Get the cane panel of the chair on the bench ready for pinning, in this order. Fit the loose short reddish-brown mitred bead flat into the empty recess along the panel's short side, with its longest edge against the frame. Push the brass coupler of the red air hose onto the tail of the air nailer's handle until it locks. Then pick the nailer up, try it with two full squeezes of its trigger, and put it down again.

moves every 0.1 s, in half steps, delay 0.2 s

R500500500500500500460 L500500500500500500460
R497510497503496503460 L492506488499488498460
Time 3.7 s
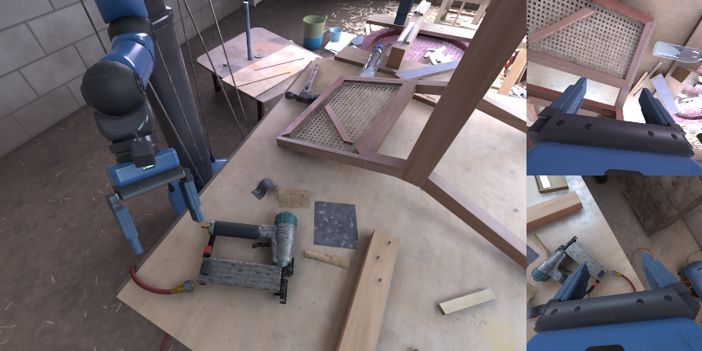C549 R457598301522581445427477436094e422562409 L601580470500600500547500588094e527546485

R492526494508488506460 L482518471499470496460
R488544489515478511500 L469530450499450496500
R482558486520468514460 L459538432498432494500
R478566484522462513467 L451544423493422492467
R477566486524458509500 L447546424491420492500
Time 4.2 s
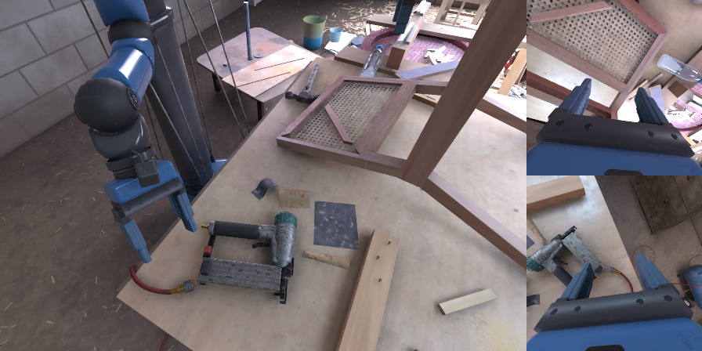C549 R455608299524588458440479423063e424563402 L595586459504600500513500599064e520550482

R475560490524456506500 L442544428489420494500
R474550491521454500500 L441542432488422495500
R473544494520454493500 L440542435486422496500
R473536497518454487500 L439540437485420498500
R473528497514454482500 L436538439483420499500
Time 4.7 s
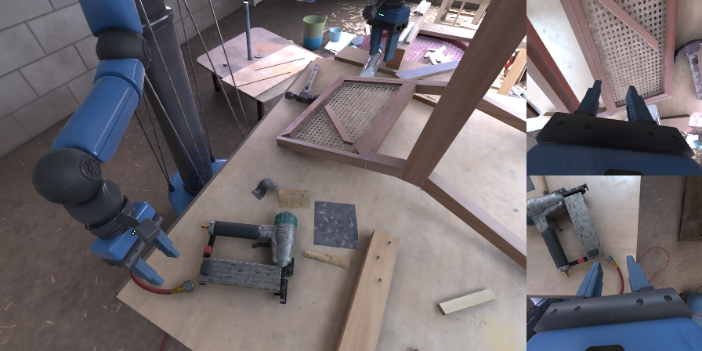C549 R448624296533594489479496402044e425561382 L579599439512599495441511580046e504557480

R473520497510456478500 L433538442482422500500
R472512498506458473500 L431538446480422502500
R473506500502460469500 L431536449479422503500
R477500501499466472500 L439530458479432503500
R483494502499476477500 L452522470484448503500
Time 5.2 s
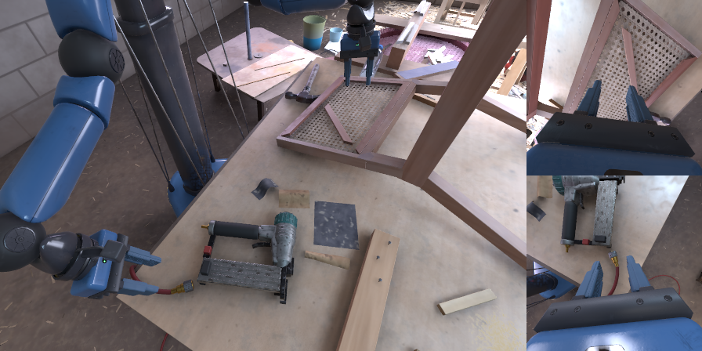C549 R440629295553583515521504402044e419553361 L561610423517598489403519516046e491560482

R490494501498486486500 L473512484490470504500
L492504494496488501500
L500500500
hold
R500500500
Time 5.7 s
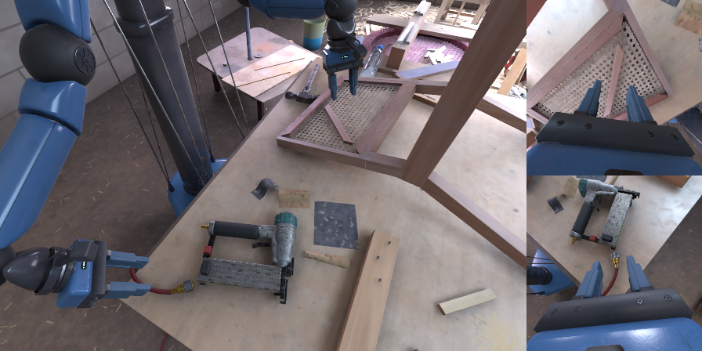C549 R438628295561577521533500406044e415549354 L554613419519597486402518488046e487561484

R498504501 L500504500
R498516501e500514497 L500516500e500516500
R500532500e499530496 L500530500e500532500
R502544499e499536493 L500544500e500540500
R502546499e498534491 L500548500e500540500
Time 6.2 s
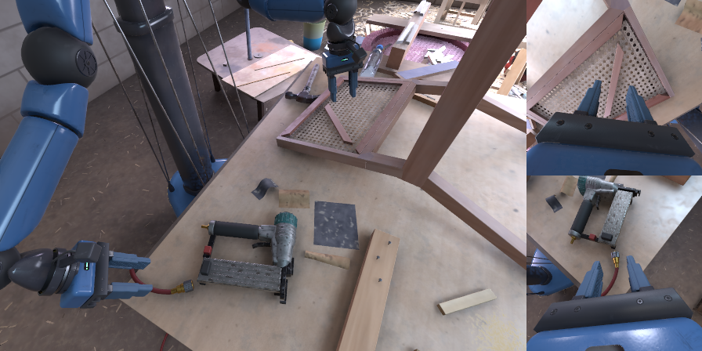C549 R438632295561577521533500406044e415552354 L554617419519597486402518489046e487564484

R500542500500500500500e499536496 L500542500e500538500
R498536501e499538498 L500536500e500538500
R498534501e500538500 L500534500e500538500
R500536500e500538500 L500536500e500538500
R500538500e500540500 L500536500e500540500
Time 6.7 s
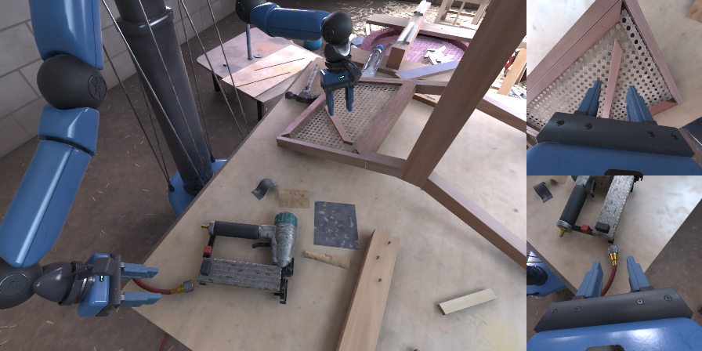C549 R438644295561577521533500406044e415562353 L554629419519597486402518489046e487575484

R500538500e500540500 L500538500e500540500
R500534500e501542504 L500534500e500540500
R500522500e502542509 L500522500e500536500
hold
hold
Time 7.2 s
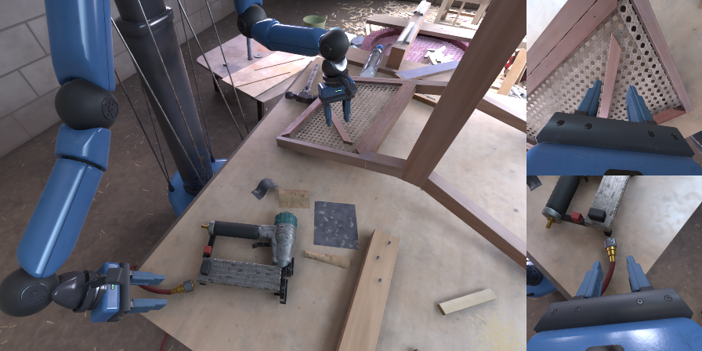C549 R438653295561577521533500406044e415573354 L554638419519597486402517489046e487586484

hold
hold
hold
L511514498
L522526494
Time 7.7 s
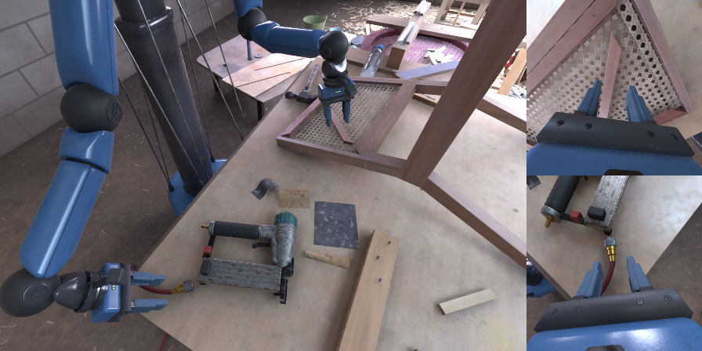C549 R438653295561577521533500406044e415574354 L554638419519597486402518489046e487586484

L519526494
L510524496497500500500
L503518497
L502512499500500500500
hold
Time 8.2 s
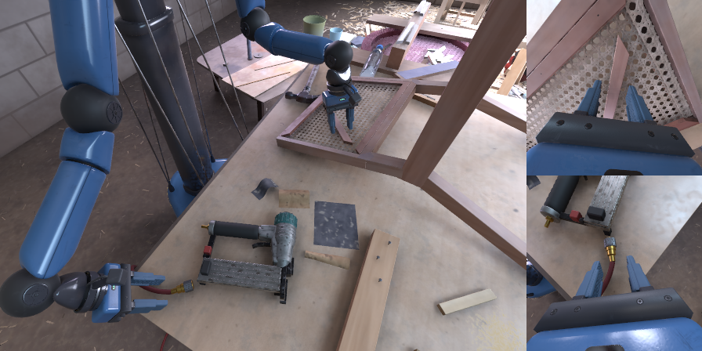C549 R438653295561577521533500406044e415574354 L558644417519597485402517488046e489586482

hold
L498500501500500500460
L498500501500500500460
L500500500500500500460
hold
L500500500500500500467
hold
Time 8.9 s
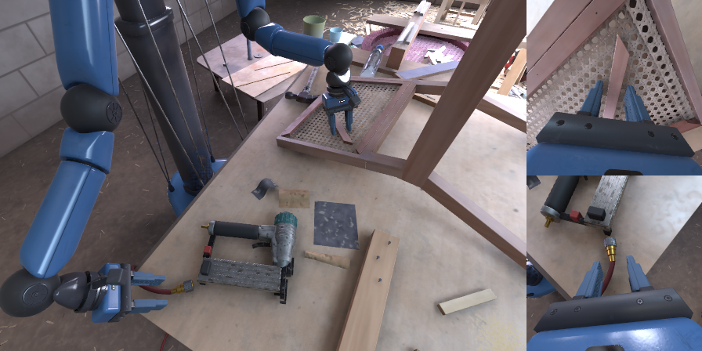C549 R438653295561577521533500406044e415574354 L558645417519597486402517489026e490585482

hold
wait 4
L497488503
L493476504500504500500
L484466503503522497500
L474464504508540493500
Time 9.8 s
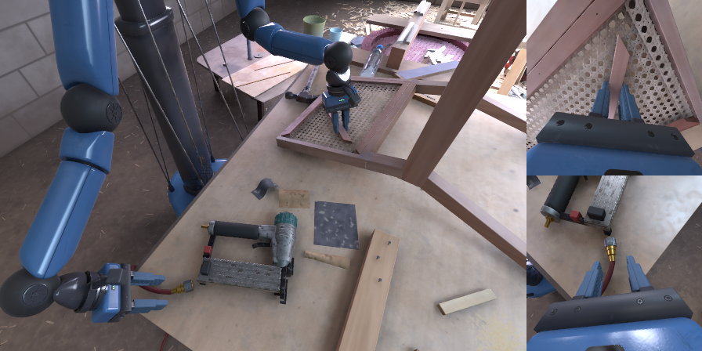C549 R438653295561577521533500406044e415574354 L557642418519597485402517490020e489586483

L467476502510552494500
L466490501512560492500
L466500498512564492500
L468504497512564492500
L470504497512566492500
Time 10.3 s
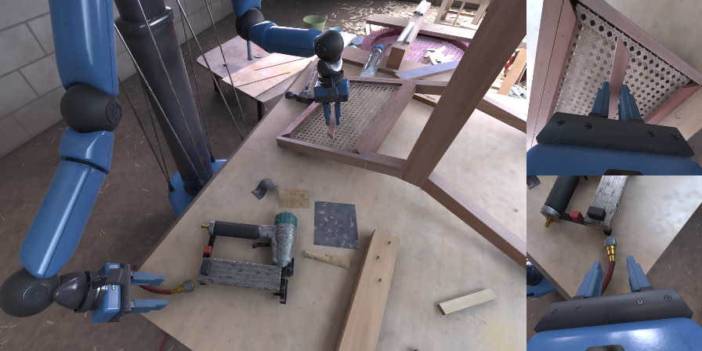C549 R438653295561577521533500406044e415574354 L548637418518597485411523540020e485587486

L469506498512566492500
L466506498512564492500
L469504498512564492500
L469504498512564492500
L469504498512564492500
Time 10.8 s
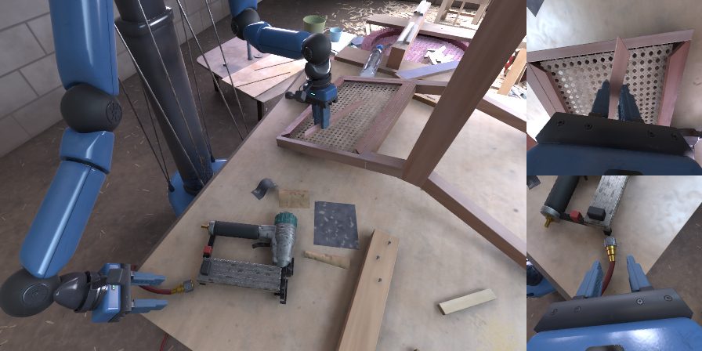C549 R438653295561577521533500406044e415574354 L540639417516598486455520587020e481587489

L469504498512564492500
L469504498512564492500
L469506498512564492500
L469508498512564492500
L472510495510560494500
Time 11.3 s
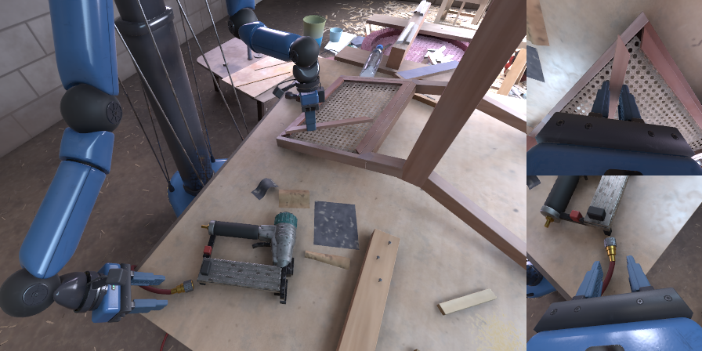C549 R438653295561577521533500406044e415574354 L531640417515598487516511598020e479587491

L478514496508552493500
L483516499506540495500
L489514499505528496500
L493510498503516497500
L497504500502508499500
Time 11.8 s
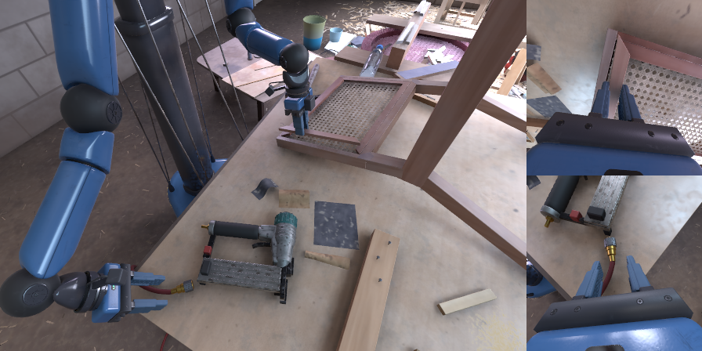C549 R438653295561577521533500406044e415574354 L525644416515598488557502582020e477588493

L500500500
hold
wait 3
L503506497502500499500
L505512493
L505512493
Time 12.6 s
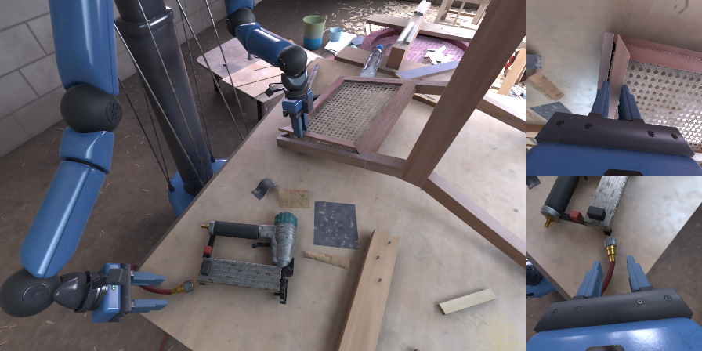C549 R438653295561577521533500406044e415574354 L525645416515598488560500580020e477588492

L503508495500498500500
L505504493
L505500490
L505498490
L503498492
